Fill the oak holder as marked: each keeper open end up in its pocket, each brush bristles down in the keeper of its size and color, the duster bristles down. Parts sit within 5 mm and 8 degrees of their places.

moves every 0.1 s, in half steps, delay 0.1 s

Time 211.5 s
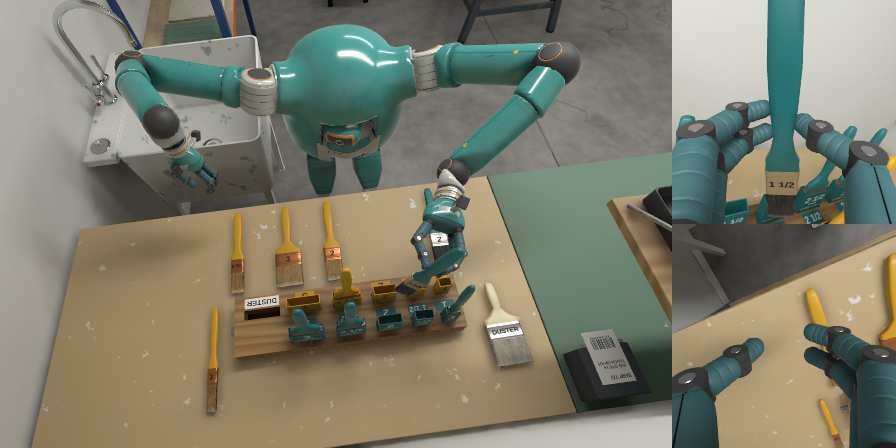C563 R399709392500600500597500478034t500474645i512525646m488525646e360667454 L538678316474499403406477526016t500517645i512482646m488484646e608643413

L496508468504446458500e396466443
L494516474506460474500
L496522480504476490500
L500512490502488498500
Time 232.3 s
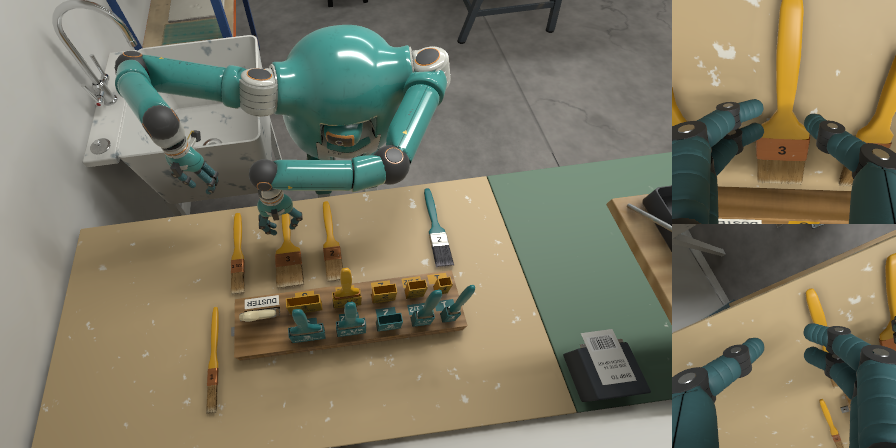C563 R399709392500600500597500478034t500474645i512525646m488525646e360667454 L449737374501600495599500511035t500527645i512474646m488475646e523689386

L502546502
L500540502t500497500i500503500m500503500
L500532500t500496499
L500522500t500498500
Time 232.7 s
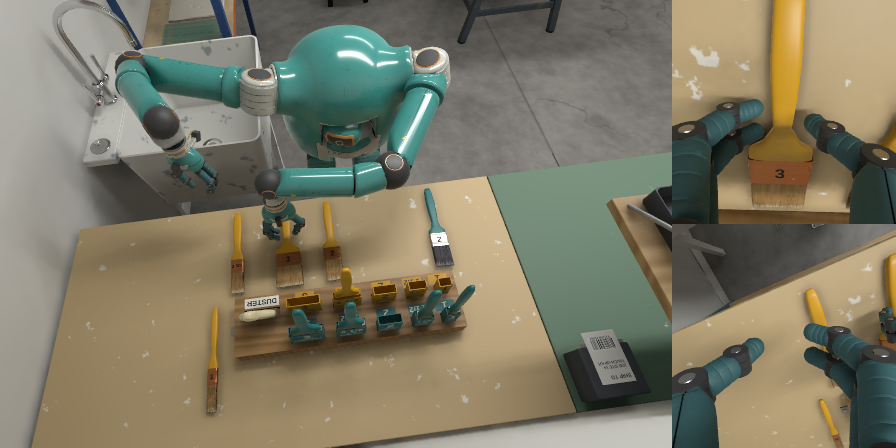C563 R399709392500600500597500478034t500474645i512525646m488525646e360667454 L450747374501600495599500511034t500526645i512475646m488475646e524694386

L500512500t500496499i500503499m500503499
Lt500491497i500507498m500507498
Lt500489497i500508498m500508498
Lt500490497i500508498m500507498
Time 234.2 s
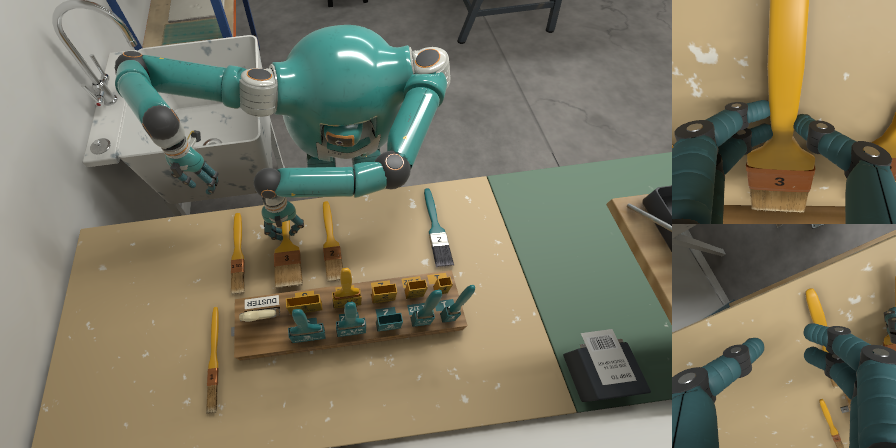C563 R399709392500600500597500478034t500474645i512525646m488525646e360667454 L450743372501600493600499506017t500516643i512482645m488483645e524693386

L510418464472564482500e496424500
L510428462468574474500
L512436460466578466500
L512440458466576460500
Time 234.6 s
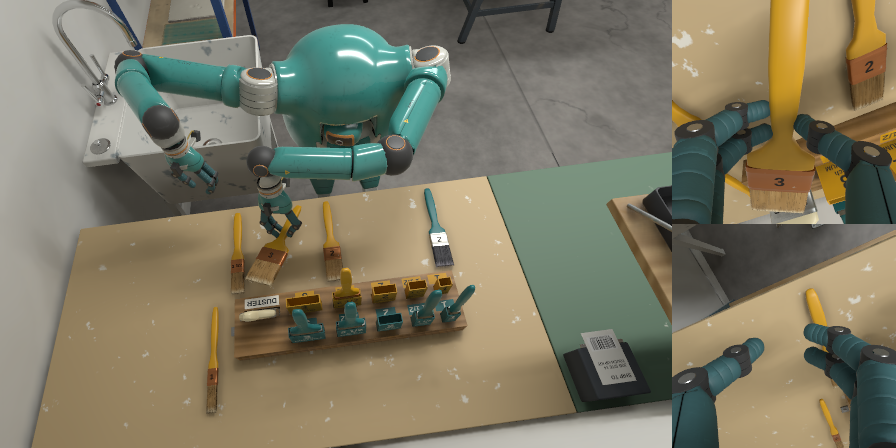C563 R399709392500600500597500478034t500474645i512525646m488525646e360666454 L452728365506596473593485466017t500516643i512482645m488483645e524678386

L512440456468572454500
L514440454470570450500
L514442454474566444500
L514442454476564440500
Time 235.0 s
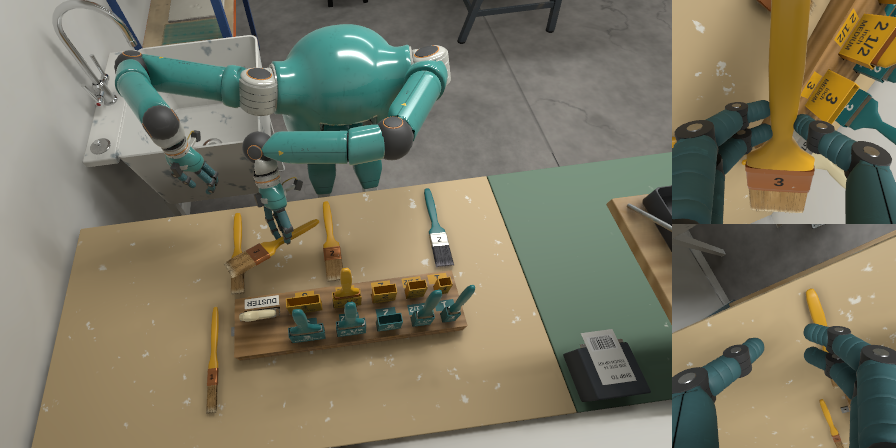C563 R399710392500600500597500478034t500474645i512525646m488525646e360667454 L456713354514581443545443431017t500516643i512482645m488483645e523667388

L514444454478560436500
L516444452478558432500e500448518
L514446454480554430500
L514448456480550426500
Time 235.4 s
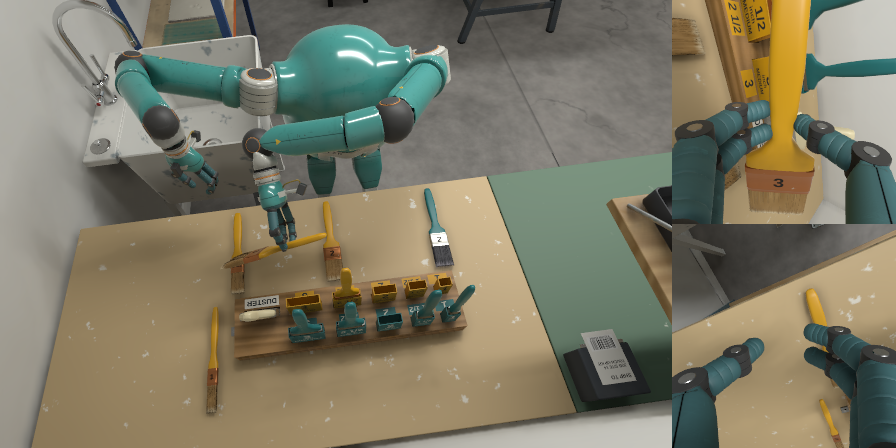C563 R399710392500600500597500478034t500474645i512525646m488525646e360667454 L459701343519561423480425436017t500516643i512482645m488483645e522656391

L514450456480546422500
L514454456480542420500
L514456458480538416500
L514458458478534414500
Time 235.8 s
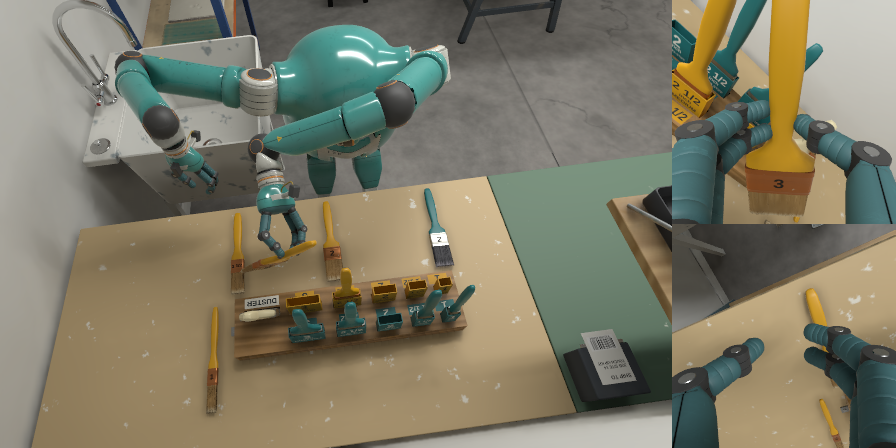C563 R399709392500600500597500478034t500474645i512525646m488525646e360667454 L462690333519536409423448463017t500516643i512482645m488483645e522648395

L514460456476528418500e492474518
L516466454474522428500e494478516
L512486460480514452500
L510504468488508476500
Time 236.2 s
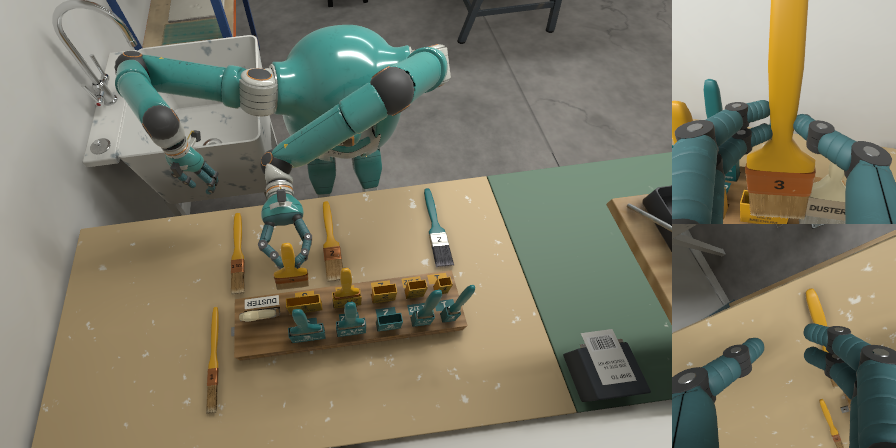C563 R399709392500600500597500478034t500474645i512525646m488525646e360667454 L465681323514508401401495486017t500516643i512482645m488483645e521642399

L506508480494504492500
L502504492498502500500
hold
hold
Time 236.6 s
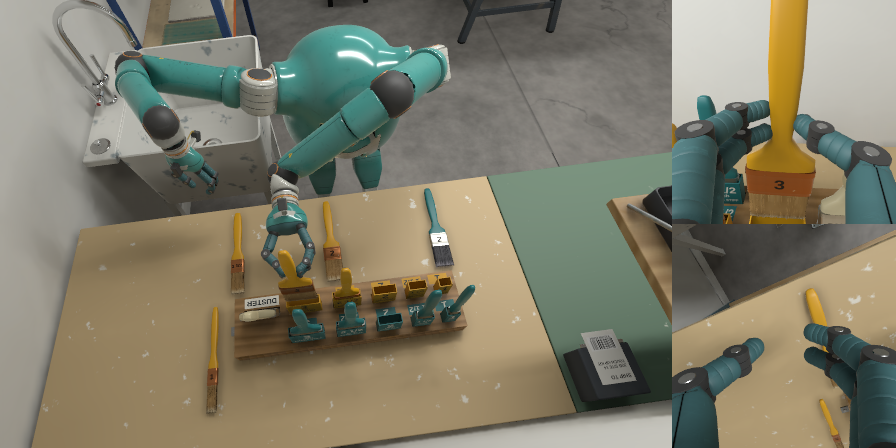C563 R399709392500600500597500478034t500474645i512525646m488525646e360667454 L466682319511503401401500489017t500516643i512482645m488483645e521644398

L502502498504498502500
L502506494506496502500
L502506494506496502500
L500506498502498500500
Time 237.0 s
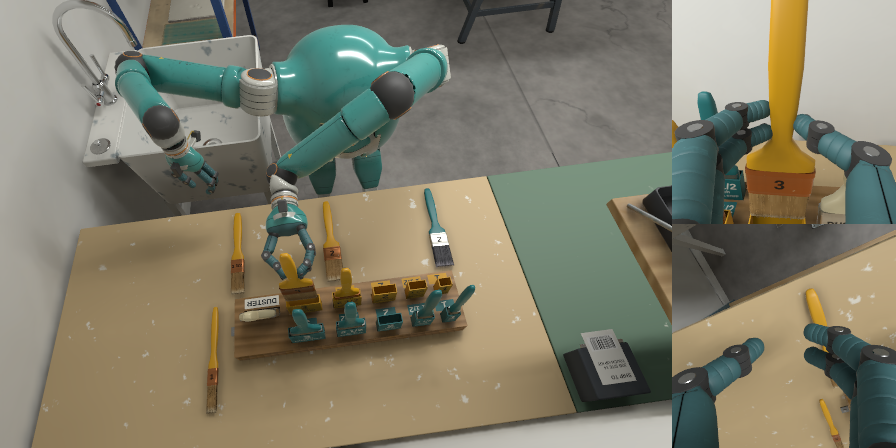C563 R399709392500600500597500478034t500474645i512525646m488525646e360667454 L466683318513506401401500487017t500516643i512482645m488483645e521644397

L500510500
L500516502
L500520502
L498526500
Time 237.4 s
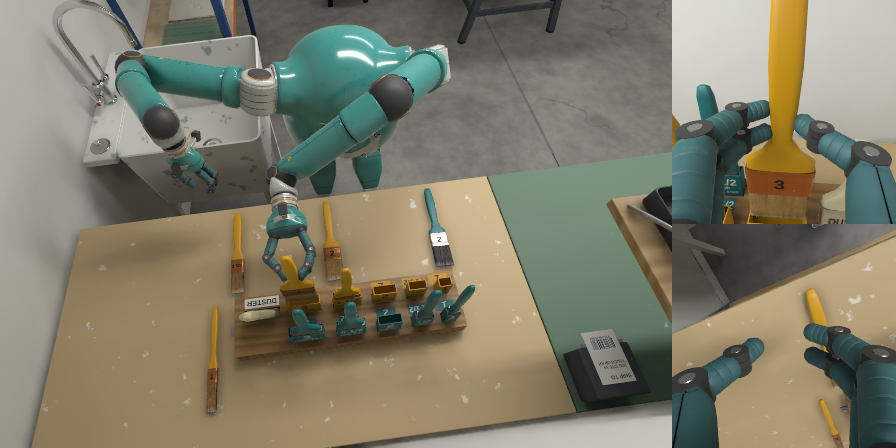C563 R399709392500600500597500478034t500474645i512525646m488525646e360667454 L466685318514506401401500486017t500516643i512482645m488483645e520646397

L498534500
L500540500
L500546500
L500546500
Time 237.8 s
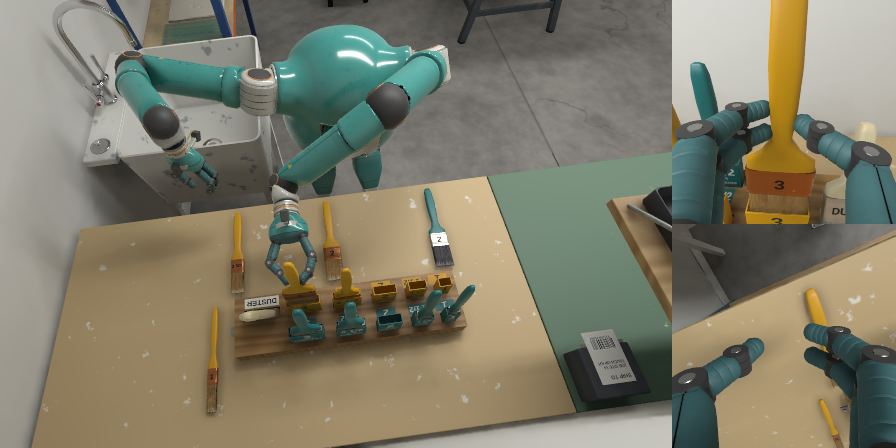C563 R399709392500600500597500478034t500474645i512525646m488525646e360667454 L466694318514507401401500486017t500516643i512482645m488483645e519650396

L500542502
L502538502t500483493m500515494
L500532500
L500530500
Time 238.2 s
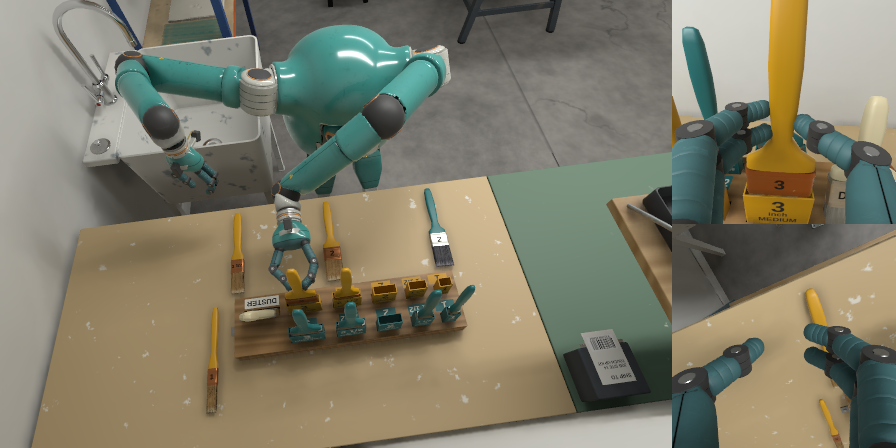C563 R399709392500600500597500478034t500474645i512525646m488525646e360667454 L466703318514506401401500486017t500517644i512482645m488483645e517656394

L500528500
L500526502
L500518502
L500514500
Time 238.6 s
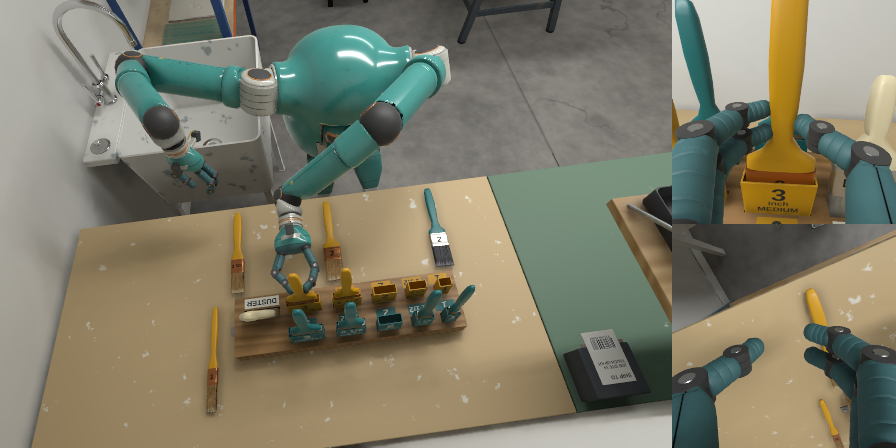C563 R399709392500600500597500478034t500474645i512525646m488525646e360667454 L466708318514506401401500486017t500517644i512482645m488484645e516660393

hold
hold
hold
Lt500483493m500514495
Lt500492497i500508498m500507498
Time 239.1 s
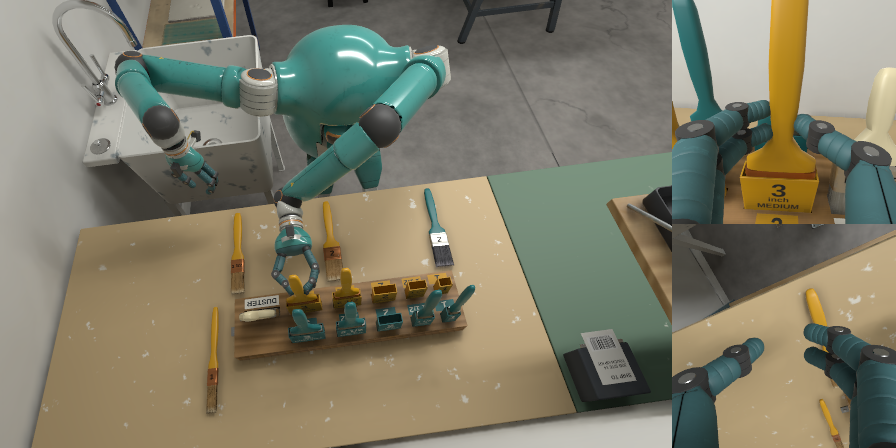C563 R399709392500600500597500478034t500474645i512525646m488525646e360667454 L466710318514506401401500486017t500517644i512482645m488484645e516661393

L500500500t500501500i500499500m500499500
Lt500501500i500498500m500498500
Lt500502500i500497500m500497500
Lt500503500i500497500m500497500
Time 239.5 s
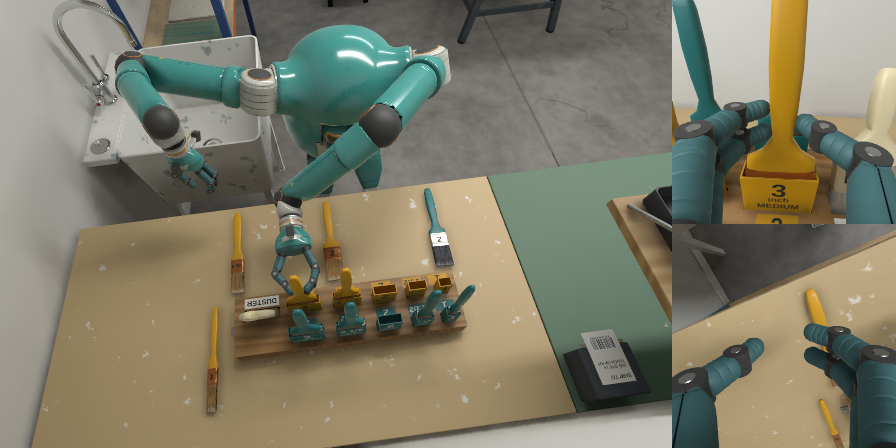C563 R399709392500600500597500478034t500474645i512525646m488525646e360667454 L466710318514506401401500486021t500519644i512480646m488482646e516661393

Lt500503500m500497500
Lt500503500i500498500m500497500
Lt500503500i500498500m500497500
Lt500503501m500497501
Lt500503501
L498498510i500499501
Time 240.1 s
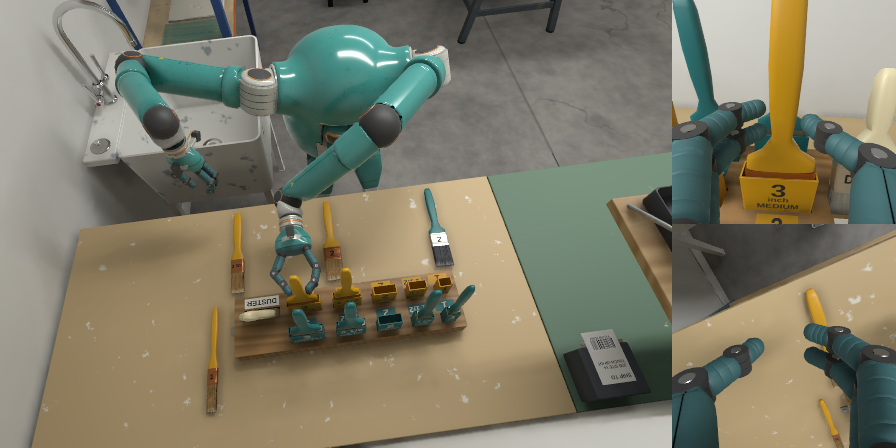C563 R399709392500600500597500478034t500474645i512525646m488525646e360667454 L466710318514506401401500486029t500523644i512476646m488477646e516661393

L496494528m500499500
L496490544
L494488556e490472516
R506506492500496500500 L500486558
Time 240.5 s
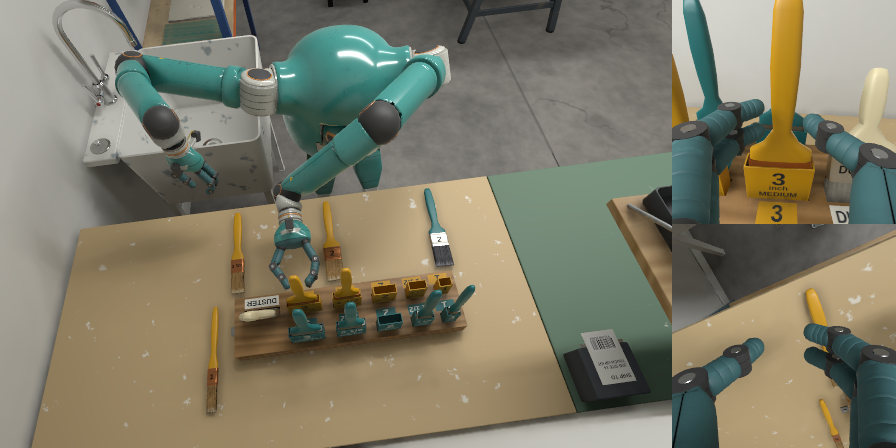C563 R399709392500600500597500478034t500474645i512525646m488525646e360667454 L465709324514506401401500486033t500525645i512475647m488475647e515659394

R512516480500490500500 L512486552502498502500
R524530462500484500500 L538488548514494512500
R536544448498476500500 L566488554526492526500
R544552442496472502500 L588490555536486538500
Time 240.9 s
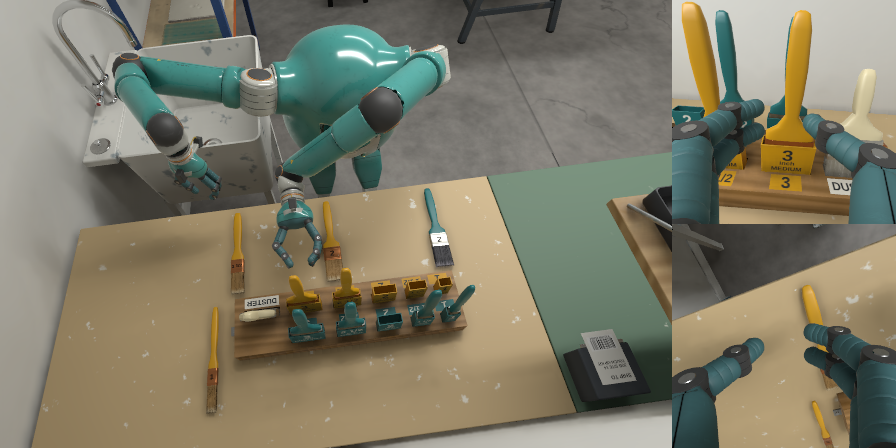C563 R401713388501600500599500484034t500474645i512525646m488525646e360665449 L469706336515511402401497485033t500526645i512475647m488475647e518651396

R548556440494472502500 L598492557544480546500
R546560442494474500500 L600494555548476552500
R538562450494478500500 L602496553548470554500
R524556466494486500500 L604498555544466550500
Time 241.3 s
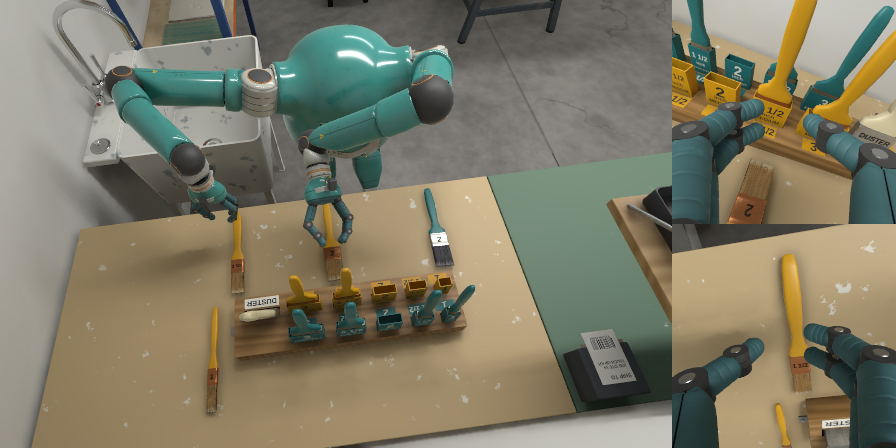C563 R411725375500600497600500505034t500474645i512525646m488525646e362662433 L489705349517545412409472468033t500526645i512475647m488475647e544642391

R512548484 L606500557542464546500e642494515
R504532496 L608500557540462544500
L606500557540460540500
L608504557538460534500
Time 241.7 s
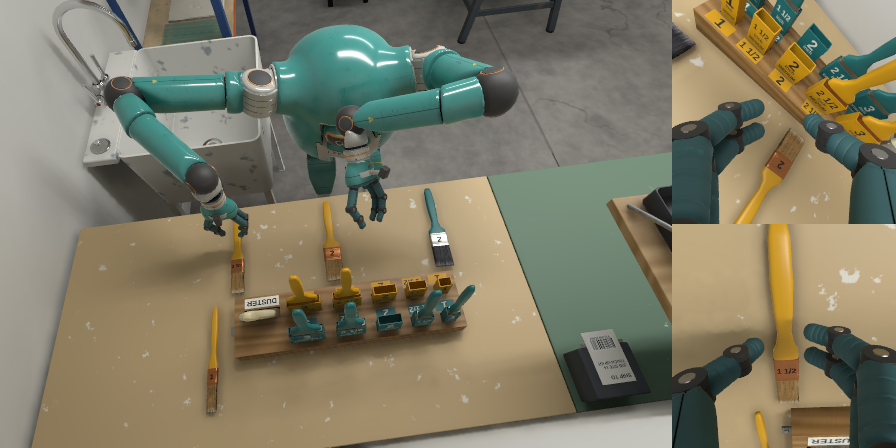C563 R415736370500600495599500511034t500474645i512525646m488525646e364663426 L512705361515575435434459437033t500526645i512475647m488475647e575641394

L608504559536458530500
L608504561536458528500e622520577
L608502559536458526500e613522589
L608502559536458522500e603528595
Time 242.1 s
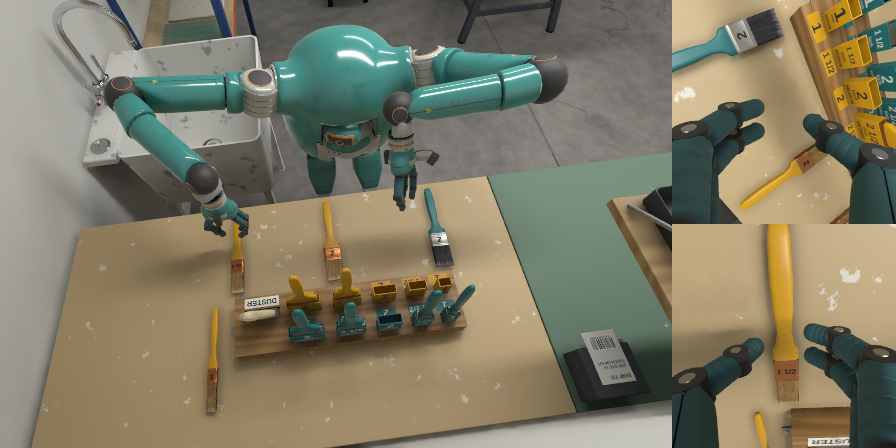C563 R415736370500600495599500511034t500474645i512525646m488525646e364663426 L535706375510592462466467412033t500526645i512475647m488475647e603645407

L608504559536458518500e589530599
L608506559534456514500e575532602
L608504559530456512500e563532608
L610506561526454508500
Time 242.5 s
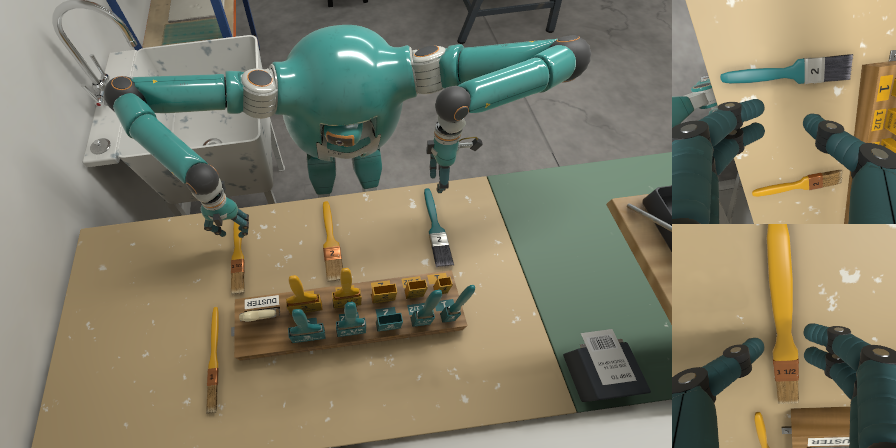C563 R415736370500600495599500511034t500474645i512525646m488525646e364663426 L558707389504599489500489401033t500526645i512475647m488475647e623652429

R500500500 L608506563522454504500
L608506563514454502500
L610506561504454498500
L604506561498456496500
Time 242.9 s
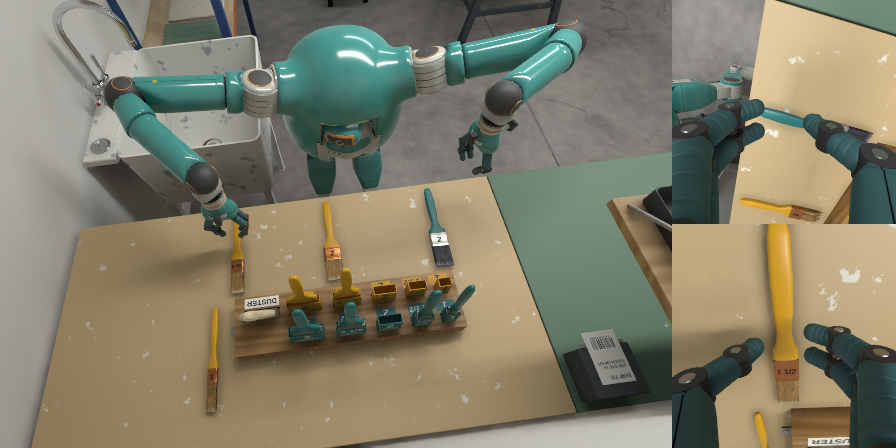C563 R415736370500600495599500511034t500474645i512525646m488525646e364663426 L579708401499600505530505405033t500526645i512475647m488475647e632659455

L598506557494462496500e495540620
L580504546494474496500e491536594
L560504532496486496500
L536502518498494498500
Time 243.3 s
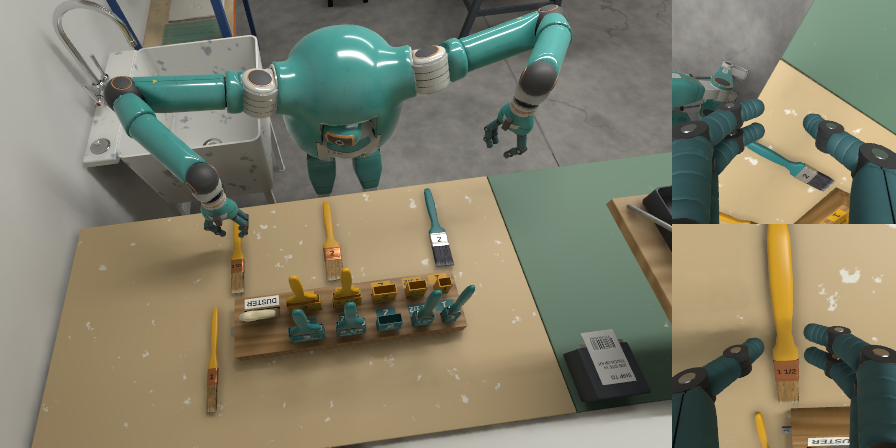C563 R415736370500600495599500511034t500474645i512525646m488525646e364663426 L603709415499600501559502419033t500526645i512475647m488475647e632668481

hold
L502500500
hold
hold
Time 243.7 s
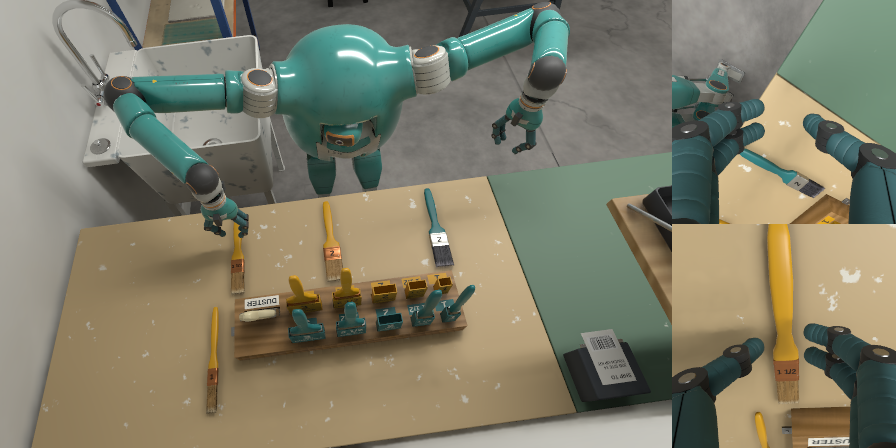C563 R415736370500600495599500511034t500474645i512525646m488525646e364663426 L608709417500600500561500421033t500526645i512475647m488475647e630669486

R500506500
R500518500
R500532500
R500544500500498500500
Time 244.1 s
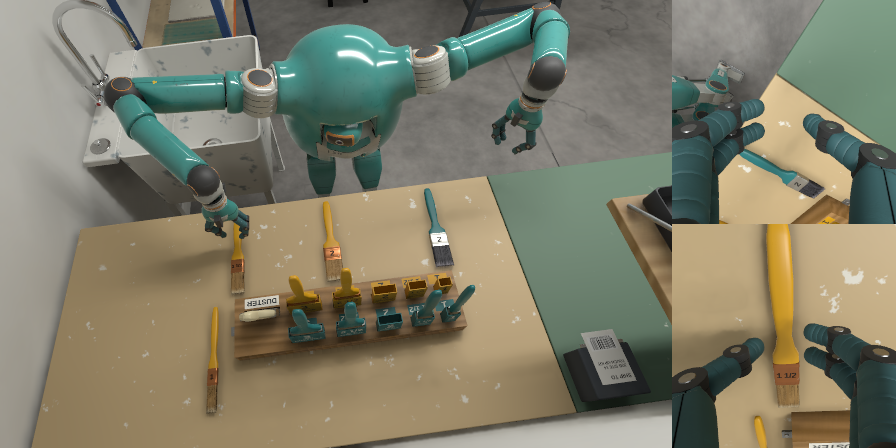C563 R415737370500600495599500511034t500474645i512525646m488525646e364663426 L608709417500600500561500421033t500526645i512475647m488475647e631669486

R500548502
R500544500
R500534500t500501500m500499500
R500524500t500507498i500495499m500495499
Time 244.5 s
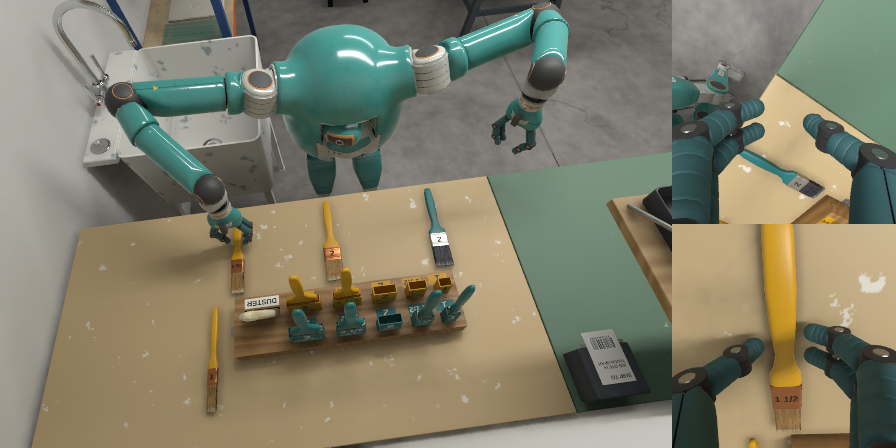C563 R415748370500600495599500511034t500474645i512525646m488525646e364664423 L608709417500600500561500421033t500526645i512475647m488475647e631669486

R500514500t500502500i500499500m500499500
R500506500t500507498i500494499m500494499
Rt500512497i500490498m500490498
Rt500511497i500491498m500491498
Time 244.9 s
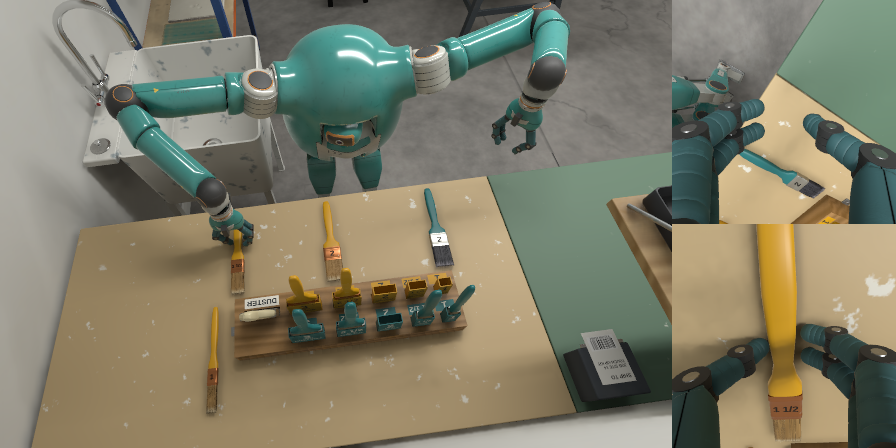C563 R415750370501600495599500511024t500480644i512521645m488521646e364665422 L608709417500600500561500421033t500526645i512475647m488475647e631669486

Rt500515494i500487496m500488496
Rt500516493i500485495m500487496
Rt500518492i500483494m500486495
Ri500483495
hold
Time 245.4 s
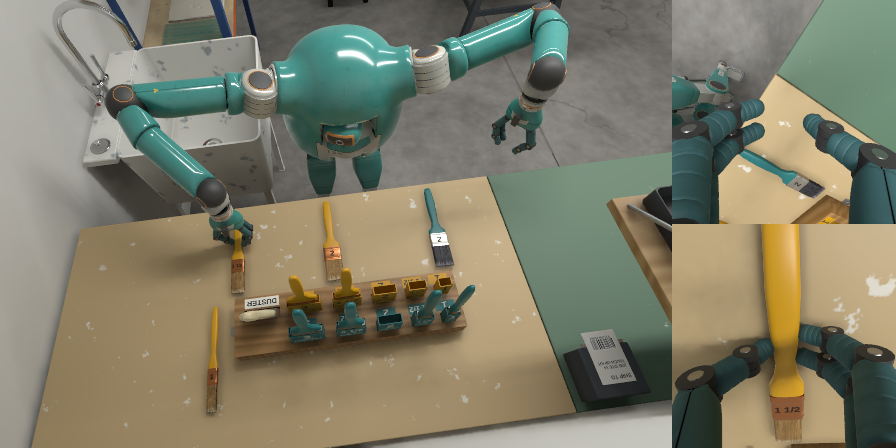C563 R415750370500600495599500511017t500483643i512519645m488517645e364665422 L608709417500600500561500421033t500526645i512475647m488475647e631669486

hold
R504478498
R512452494502496500500
R532428486502484500500
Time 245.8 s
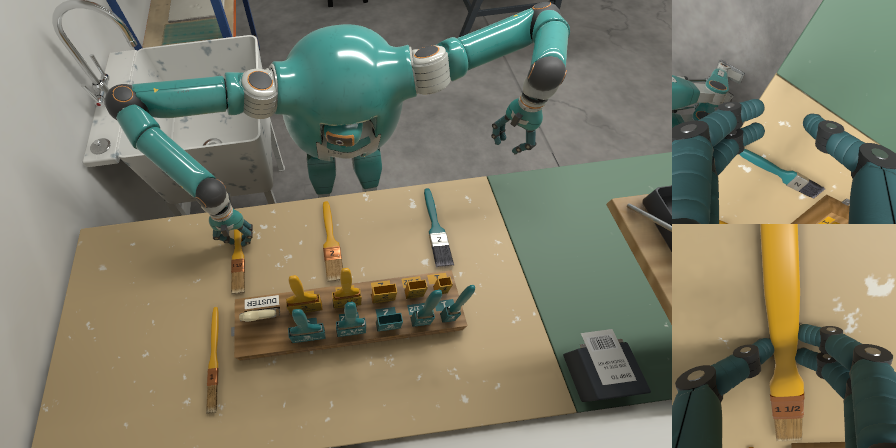C563 R415750370500600495599500511017t500483643i512518646m488517645e364664422 L608709417500600500561500421033t500526645i512475647m488475647e631669486

R554416478500468502500
R572416472492450504500
R584424470486438504500e532478446
R590432467480430506500e538474444
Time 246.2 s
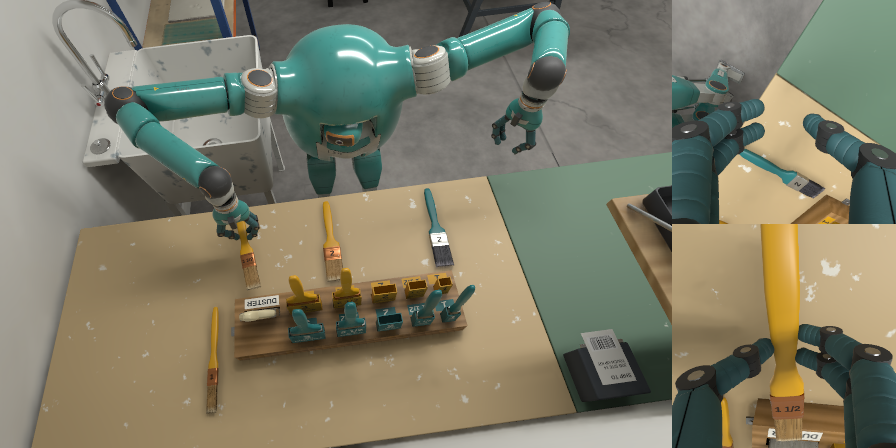C563 R425732366500600494594502534017t500483643i512518646m488517645e367662416 L608709417500600500561500421033t500526645i512475647m488475647e631669486

R592438467476426510500
R592446469472428514500
R596446467468430516500
R598448467468434520500
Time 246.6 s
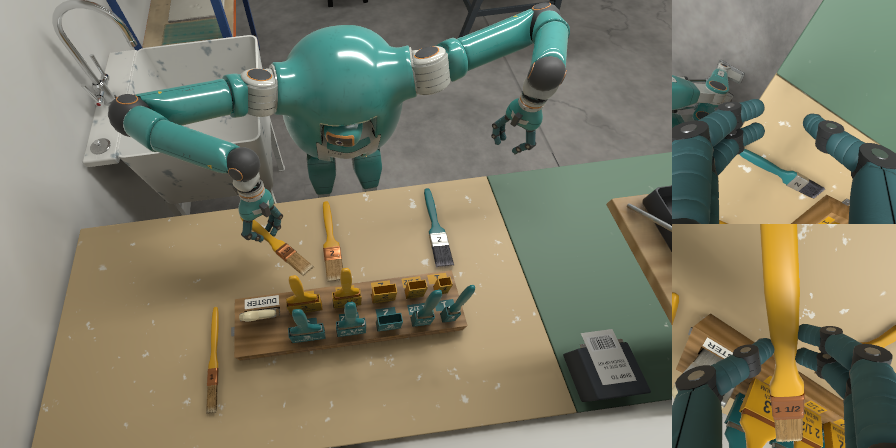C563 R442720359501598480568514572017t500483643i512518646m488517645e377657403 L608709417500600501561500421033t500526645i512475647m488475647e631669486

R598450465468436522500e570470442
R600452465468436526500e578466446
R600454467466440530500e582468450
R600456467464442534500e588472453
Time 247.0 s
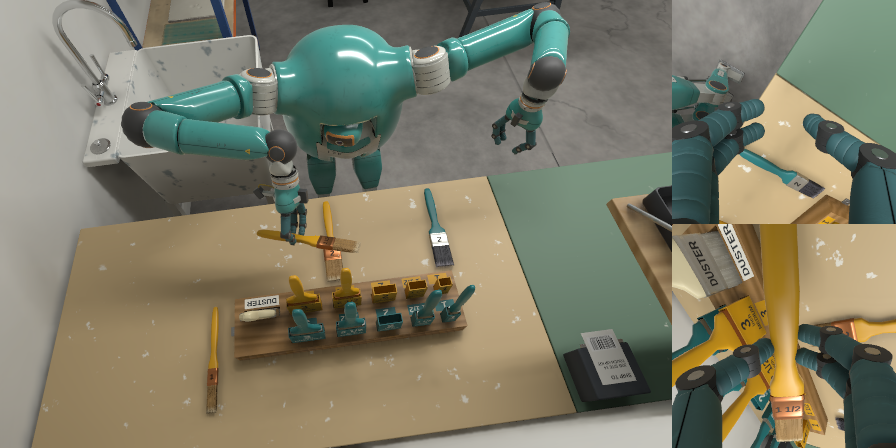C563 R466707351501589455515544588017t500483643i512518646m488517645e392651390 L608709417500600500561500421033t500526645i512475647m488475647e631669486

R600456469464444536500e592472461
R600458469464446540500e596470469
R598460469462448544500
R596460469460450548500
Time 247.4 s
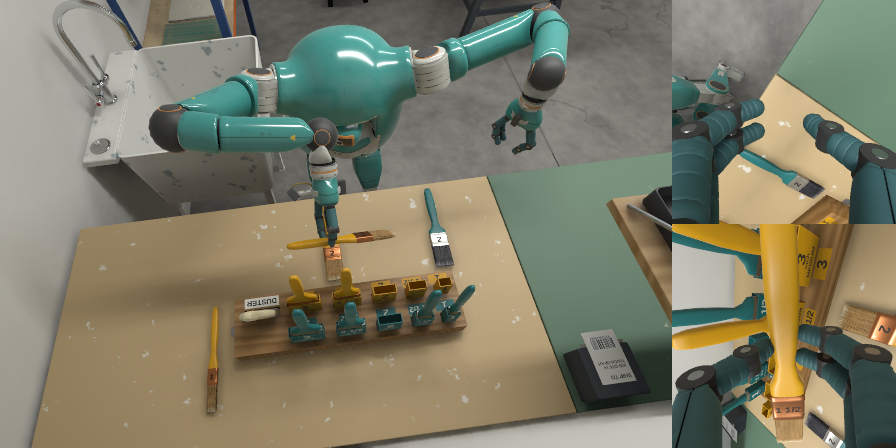C563 R485699344503577436471561573017t500483643i512518646m488517645e412644381 L608709417500600501561500421033t500526645i512475647m488475647e631669486

R596462471458452552500
R594464473454456558500
R590468473452460560500
R590468473452464564500
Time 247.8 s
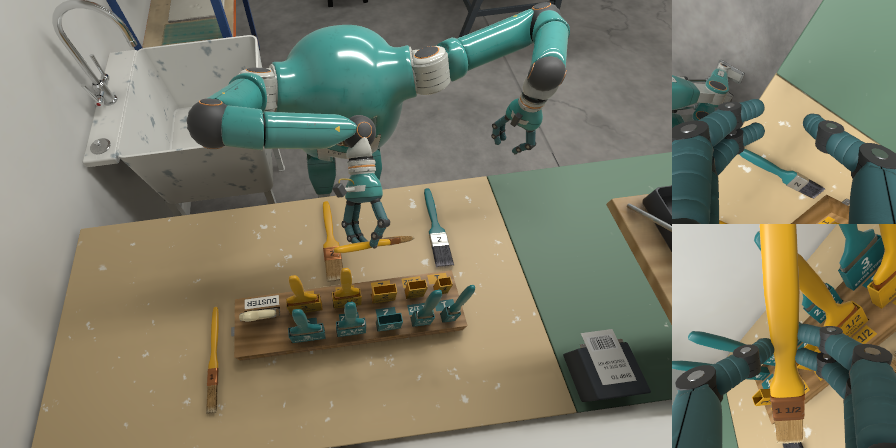C563 R506690337504556417426557535017t500483643i512518646m488517645e434639379 L608709417500600501561500421033t500526645i512475647m488475647e631669486

R588472475450470564500e606482523
R588476475450476560500
R582484476454484550500
R562500478468490532500
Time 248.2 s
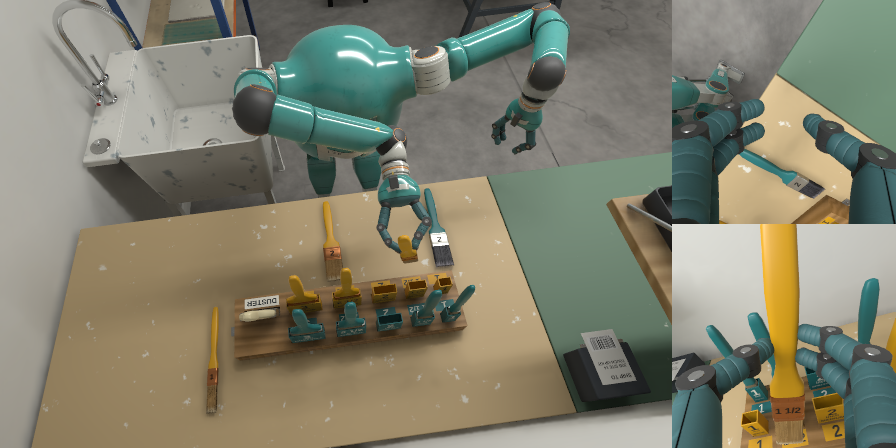C563 R528682330508521403401515495017t500483643i512518646m488517645e457636383 L608709417500600501561500421033t500526645i512475647m488475647e631669486

R538512482484496514500i500483493
R518512488494498504500
hold
hold
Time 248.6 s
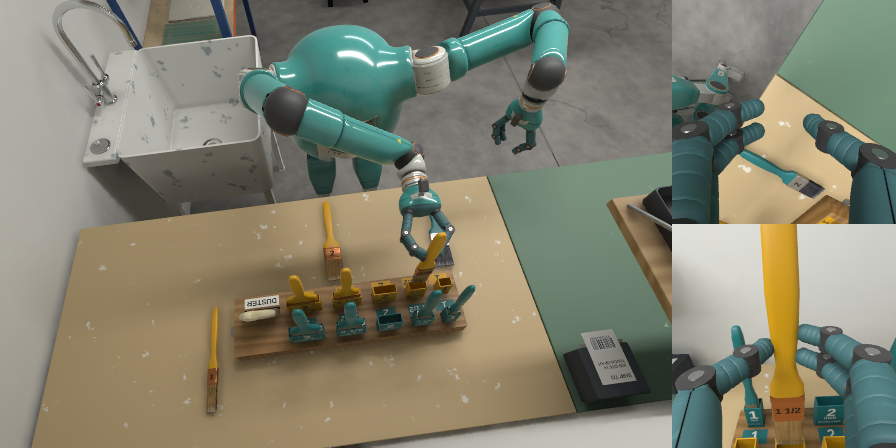C563 R538683326510507401401498490017t500483643i512518646m488517645e469640385 L608709417500600501561500421033t500526645i512475647m488475647e631669486

hold
hold
R496508500500502498500
R494516500
R496520500
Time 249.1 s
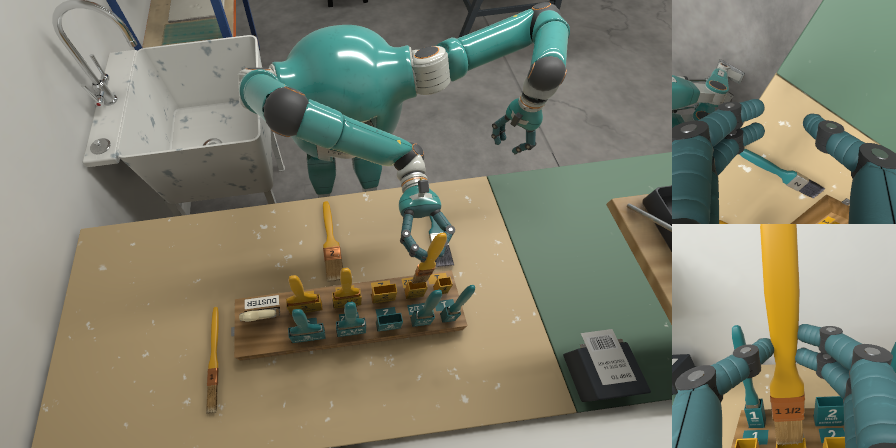C563 R538683326510507401400499490017t500483643i512518646m488517645e469640385 L608709417500600500561500421033t500526645i512475647m488475647e631669486

R498518498
R498520500
R500524500
R500534500
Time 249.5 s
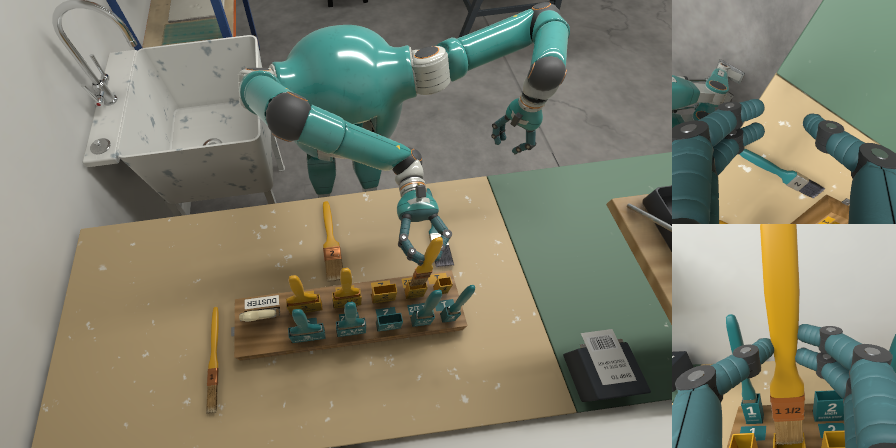C563 R537687326509507401400499490017t500483643i512518646m488517645e469642384 L608709417500600500561500421033t500526645i512475647m488475647e631669486

R500542500
R500548500
R502546500
R502544500
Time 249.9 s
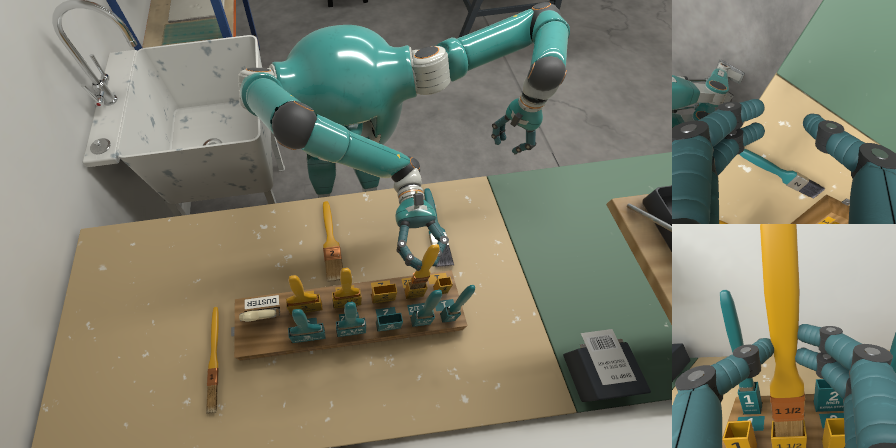C563 R537696326509507401400499490017t500483643i512518646m488517645e472648382 L608709417500600500561500421033t500526645i512475647m488475647e631669486

R500538500
R500534502
R500530502
R500528500
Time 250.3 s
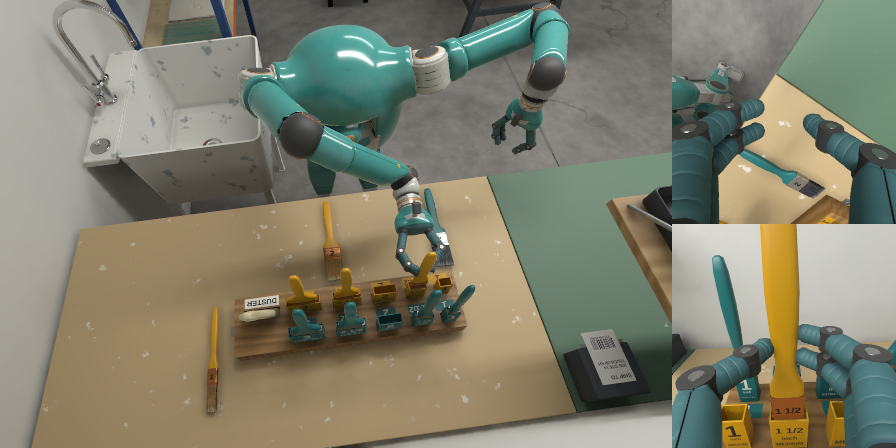C563 R538705326509507401400499490017t500483643i512518646m488517645e475653381 L608709417500600500561500421033t500526645i512475647m488475647e631669486

R500522500
R500518500
R500514500
R500508500
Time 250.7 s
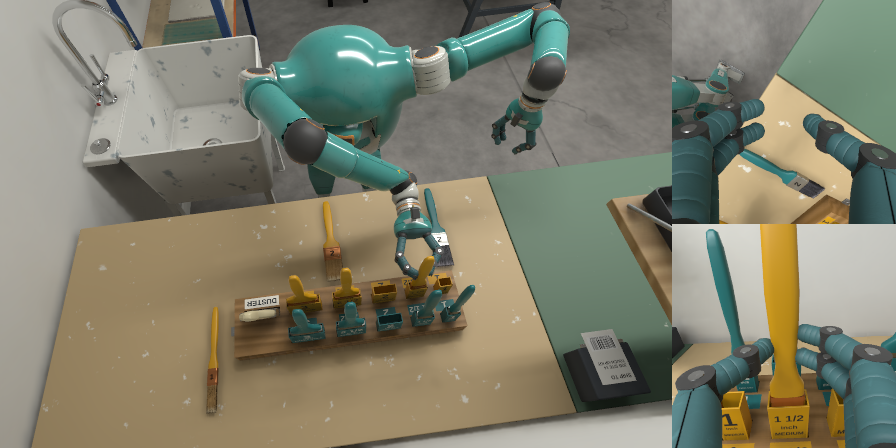C563 R538709326509507401400499491017t500483643i512518646m488517645e476657380 L608709417500600500561500421033t500526645i512475647m488475647e631669486

hold
hold
Rt500509497i500491497m500493498
Rt500499500i500499500m500499500
Rt500499500i500501500m500501500
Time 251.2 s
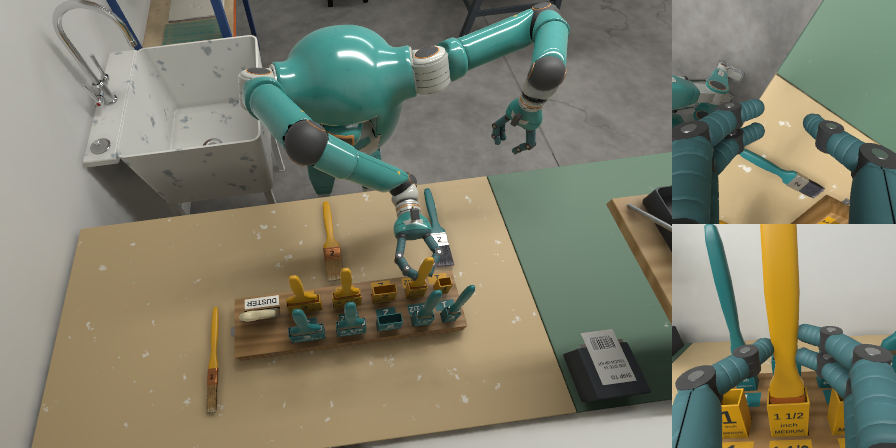C563 R538711326509506401400499491018t500483644i512519646m488517645e476658380 L608709417500600500561500421033t500526645i512475647m488475647e631669486

Rt500498500i500503500m500503500
Rt500497500i500504500m500504500
hold
hold
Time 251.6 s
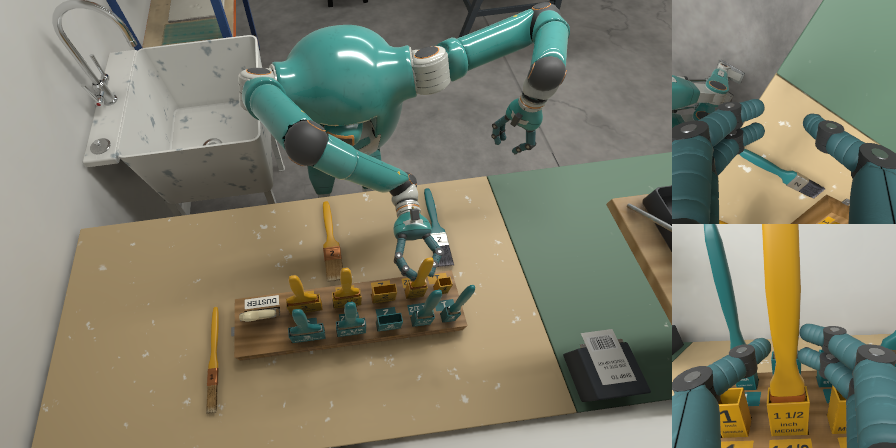C563 R538711326509507401400499491024t500480644i512522646m488520645e476658380 L608709417500600500561500421033t500526645i512475647m488475647e631669486

Rt500497500i500502500m500503500
R498498510t500497501m500503501
R496494526t500497501
R496490542t500498501
